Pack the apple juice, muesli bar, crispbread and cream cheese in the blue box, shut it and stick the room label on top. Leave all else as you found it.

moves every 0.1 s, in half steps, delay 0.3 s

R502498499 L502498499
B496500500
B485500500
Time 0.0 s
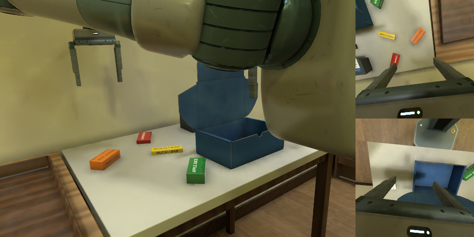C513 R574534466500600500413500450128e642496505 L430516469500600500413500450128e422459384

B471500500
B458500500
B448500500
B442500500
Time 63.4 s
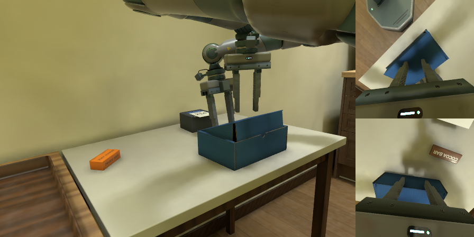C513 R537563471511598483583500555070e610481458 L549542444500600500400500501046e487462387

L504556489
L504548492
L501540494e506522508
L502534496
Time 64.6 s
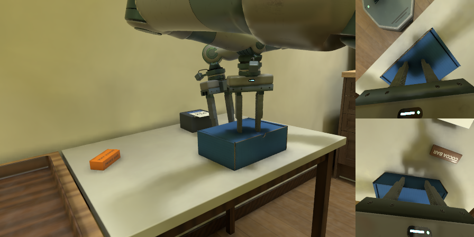C513 R537563471511598483583500555070e610481458 L551558442500600500400500501046e487471389

R587432499 L479474486515530523500
R617458492e613466522 L477488493516534528510
R634478488e629476520 L475494514516536528500
R640484486e634482514 L475492534516538528500
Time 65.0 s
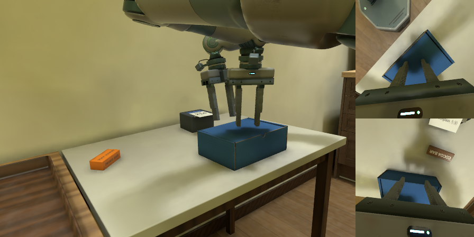C513 R539552473511598483583500555070e613475458 L549552441495600503400495507046e487466388

R643486484 L476488554517536529500
R643488484 L477484568517536529500e534478512
R642486482 L478480580519536528500e539482515
R638488483 L478476587519536528500e535484513
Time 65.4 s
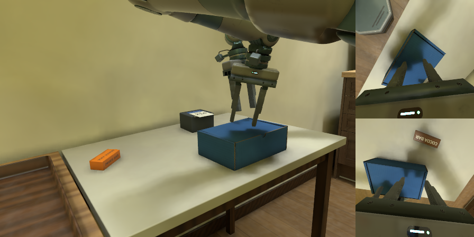C513 R557546472511598484583500555070e635469462 L546550441483598514405480523056e489461388

R616488484 L479476594519536528500e537492515
R589492488 L478474600519536528500e534498515
R554494492 L480474606519538528500e534500515
L480472609519538528500e531504514
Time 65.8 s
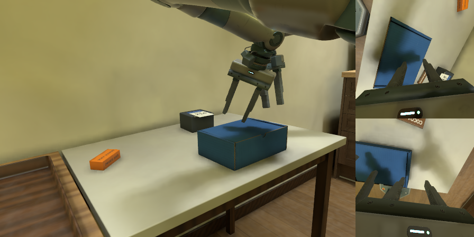C513 R584544470510598484583500555070e659467461 L541548455470591530418460542056e495457390

L481472610519538528500e531506514
L482472609519536528500e528510514
L481476610519536528500e527518515
L481486610518534527500e525528516
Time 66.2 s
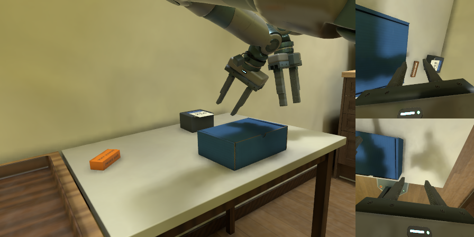C513 R596543469511598483583500555070e670468459 L538544473464581545437443552056e501456392

L476508604516528521500e522542519
L475528592512522516500
L476542571
L479544549
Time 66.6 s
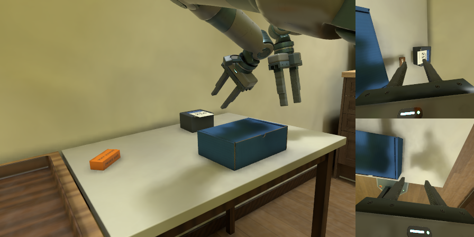C513 R596543469511598483583500555070e670468459 L535540489462572559456430557056e505458395

L487532525
hold
hold
hold
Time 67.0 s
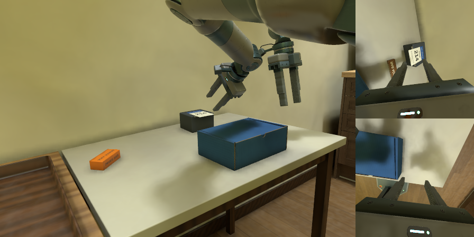C513 R596543469511598483583500555070e670467459 L531545505464565567470424557056e508467398

L491512512
L482524526
L475534537e511560512
L476534538e507572510
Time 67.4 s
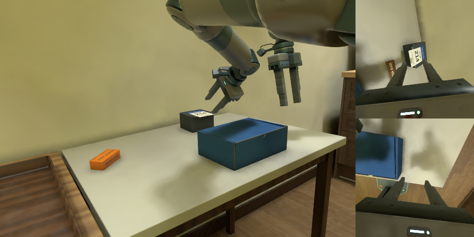C513 R596543469511598483583500555070e670467459 L529548507464564567470423557056e509469398

L478532534
L482528529
L488516517
L493508508
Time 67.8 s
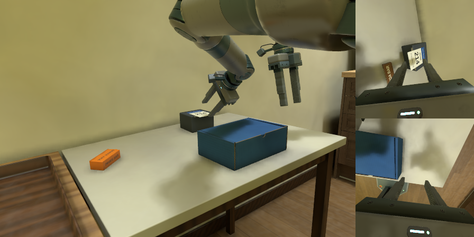C513 R596543469511598483583500555070e670468459 L526553513464565567470424557056e510476400

hold
L498498497503500500494
hold
L499498496500500500500
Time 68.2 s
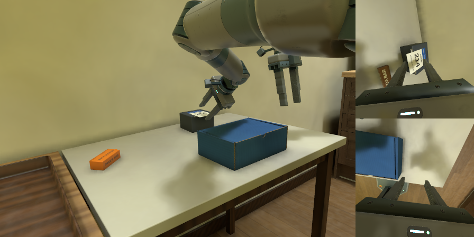C513 R596543469511598483583500555070e670468459 L524557517464565567470424557056e511483400

hold
L500498497500500500470
hold
hold
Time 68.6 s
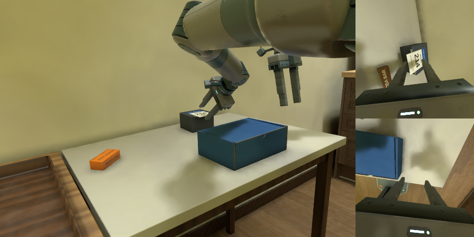C513 R596543469511598483583500555070e670468459 L524557517464564568470423556050e511483400

L494500505
hold
hold
L499494496500500500480
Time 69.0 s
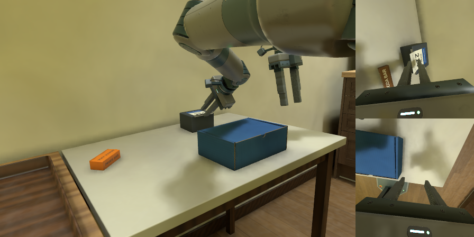C513 R596543468511598483583500555070e670468459 L524557516464564568470423557020e511483400

L499496496
hold
hold
hold
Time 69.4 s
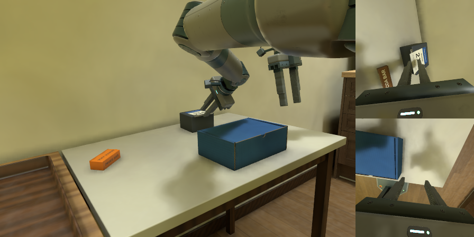C513 R596543469511598483583500555070e670468459 L524557517464564568470423557019e511483400

hold
hold
L497484502
L495462506
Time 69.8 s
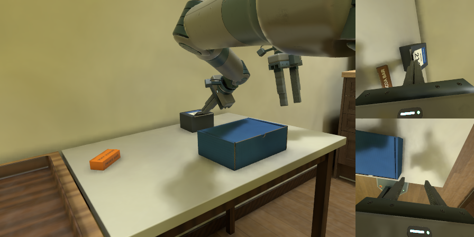C513 R596543468511598483583500555070e670468459 L524556517463563568470423556001e511482400

L493434508
L492408509e502452496
L493388508e504442495
L497378500e501434492
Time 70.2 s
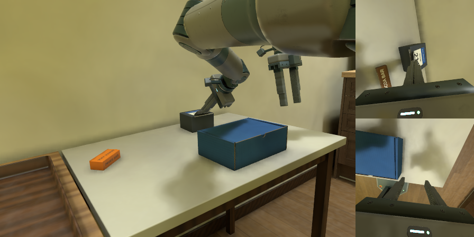C513 R596543469511598483583500555070e670468459 L524555517463564568469423556000e511482400

L509386468e482426483
L523408432500498500500e471418475
L535440398500496500500e463424471
L542468377500494500500e464434469
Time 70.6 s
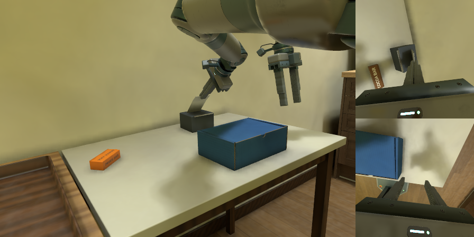C513 R596543469511598483583500555070e670467459 L522538519464564568470423557000e511472399

L546486369e469446473
L547494366500494500500e475452474
L547496366e484458479
L548496365499494498500e494460482
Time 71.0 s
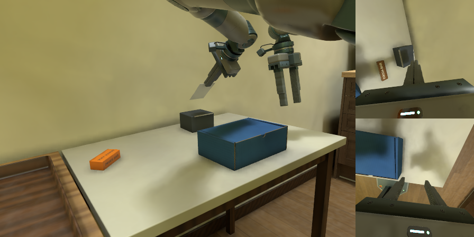C513 R596543469511598483583500555070e670467459 L527525506463564567469423556000e504458394

L548496365499494498500
L549496362497494500500
L548498365498494501500
L548500368498494501500e520476497
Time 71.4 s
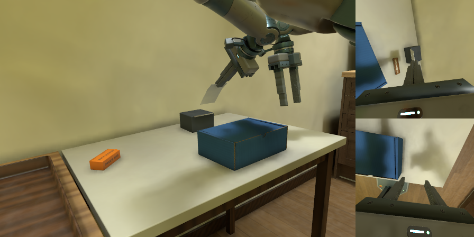C513 R596543469511598483583500555070e670467459 L536524484461564567468423555000e501449390

L542512380500494500500e528484504
L535522398
L523536432499496498500
L514542462
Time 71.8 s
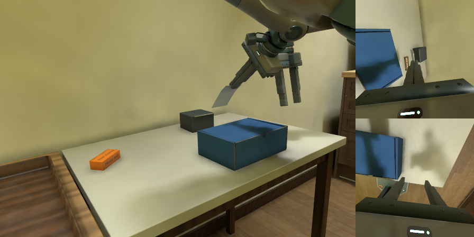C513 R596543469511598483583500555070e670468459 L543524464459564565466423554000e502443388

L505532484
hold
hold
L499500496
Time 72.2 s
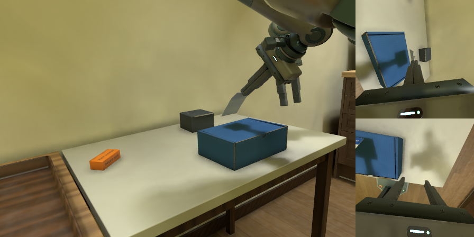C513 R596543469511598483583500555070e670467459 L549529449458564564465423553000e506444389

hold
hold
R476500501 L500514497
R447504503 L501528494
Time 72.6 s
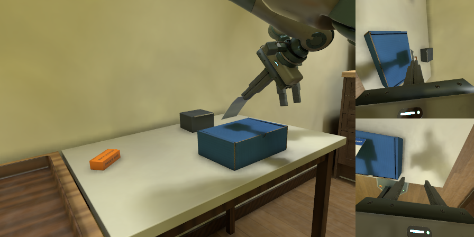C513 R596543469511598483583500555070e670467459 L550531448458564564464423554000e506445390

R412508504 L501538494
R389510506 L500538493
R375512507 L508538487
R370510508 L513540478
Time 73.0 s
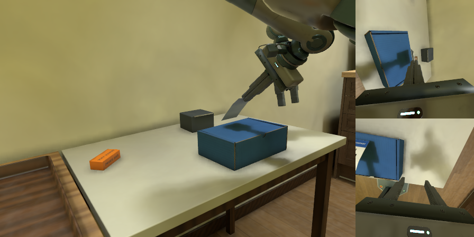C513 R593544469511598483583500555070e667468460 L550533448458564564464423554000e506447391

R369512509 L518544471
R369512509e361512495 L519546468e525536519
R369512509 L515548471e526534518
R370514508 L512546476
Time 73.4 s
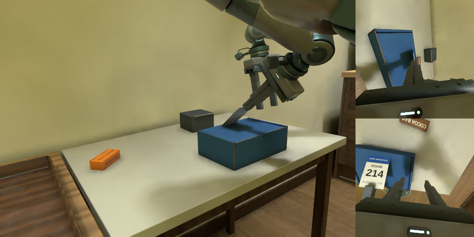C513 R573546470511598482583500555070e647469463 L551540447458564564464423554000e508452394

R381518505 L509538483
R396528502 L508528487500500500516
R429546496
R463560491
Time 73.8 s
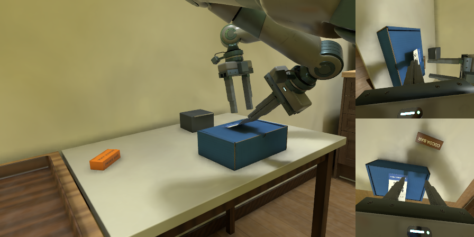C513 R551548472512598482583500555070e624471461 L553548442458564564465423553000e512457397

R490562487 L502498493
R502554489 L506496491
R504536492 L511492482
R504518495500500500500 L518490471
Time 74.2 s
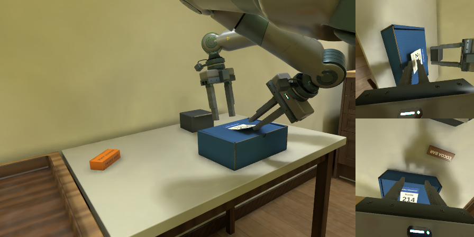C513 R537554472512598482583500555070e610477458 L554552441458564564465423553016e514460398

L522488463
L522486463
L513484478
L500484497
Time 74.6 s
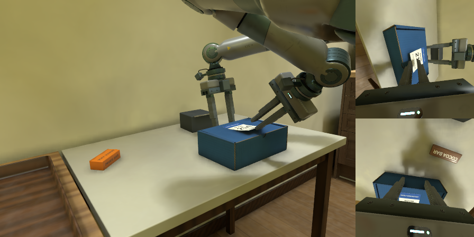C513 R537562471511598483583500555070e610481458 L555552439458564564465423554016e515460398

L485494517
L474508532
L472524536
L477532533
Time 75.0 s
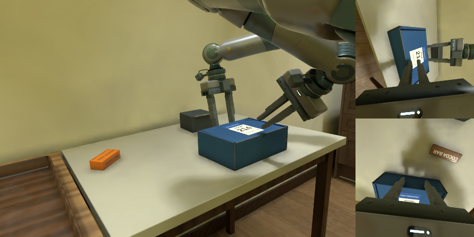C513 R537563471511598483583500555070e610481458 L559549435458564564465423553016e517459398

L486526518
hold
L498502501
hold
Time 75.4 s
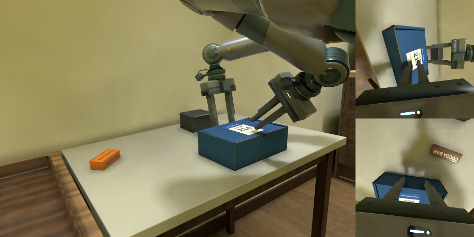C513 R537563471511598483583500555070e610481458 L555552441458564564465423554016e514461398

hold
hold
hold
L498500497
L494502505
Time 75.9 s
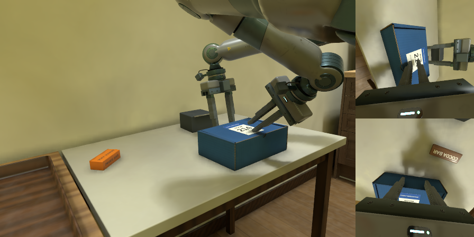C513 R537563471511598483583500555070e610481458 L554554442458564564465423554016e513463398

L484502522
L472502539
L465502549
L461502555
L460502556
L459502559
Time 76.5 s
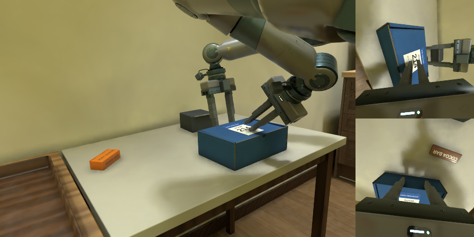C513 R537563471511598483583500555070e610481458 L551554446458564564464424554016e511463398

L461502557
L459502559
L461502555
L468502544
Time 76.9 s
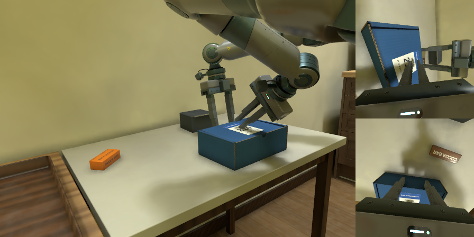C513 R537563471511598483583500555070e610481458 L546554454458565564464424554016e506463396

hold
L488504514
hold
hold
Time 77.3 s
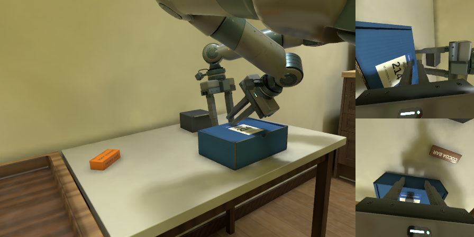C513 R537563471511598484583500555070e610481458 L540554462458565564464424554016e502463395

hold
R497480502 L500476497
R490460510 L506448491e500462490
R483428521 L516408475e501434482
R483404523 L527382459e506416475
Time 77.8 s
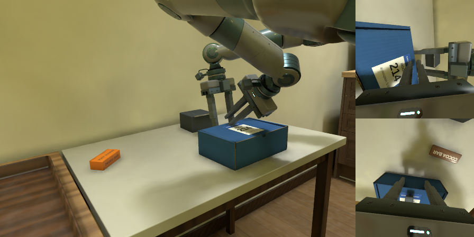C513 R537563471511598483583500555070e610481458 L540554463458565564464424554016e502463395

R483388523 L533372447e508410471
R484384522 L536376445
R484386522 L531396451
R486390521500500500540 L523420460500498500540
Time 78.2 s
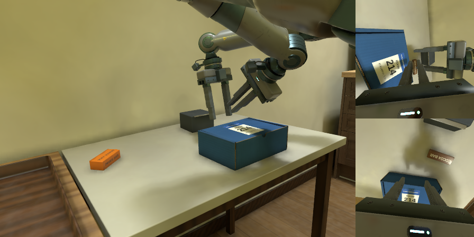C513 R535551475511598483583500555070e607476457 L542539459458564564465423553016e502454392

R488408514 L513452475500498500540
R492430509 L506474488500500500540
R496458505 L504490495500500500540
R500480503502500499500 L500498497500500500540
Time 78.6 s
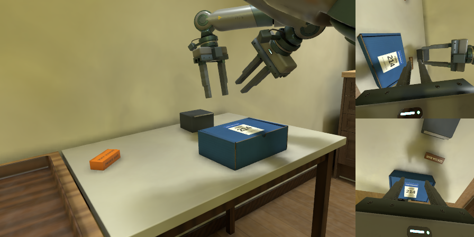C513 R532534479511598482583500555071e602468453 L547524452458564564464423553024e504441387

L500500497500500500517
R500498497
L500498497
hold
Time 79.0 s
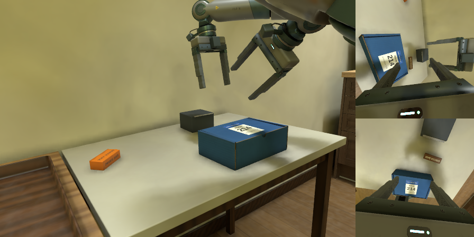C513 R531525480511598482583500555110e598464451 L548521451458564564464423553110e504439386

hold
hold
hold
hold
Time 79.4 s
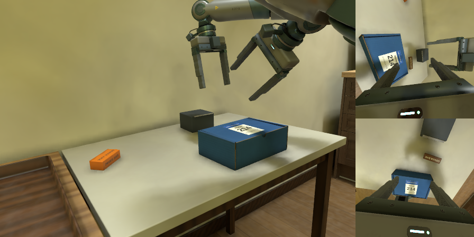C513 R531525480511598483583500555110e598463451 L548521451458564564464423553110e504439386

hold
hold
hold
hold
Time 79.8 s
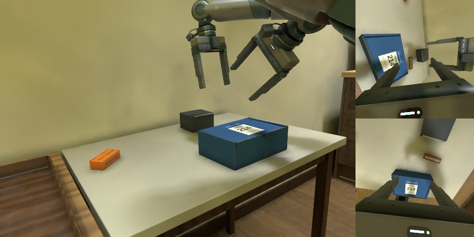C513 R531525480511598483583500555110e598463451 L548521451458564564464423553110e504439386

done
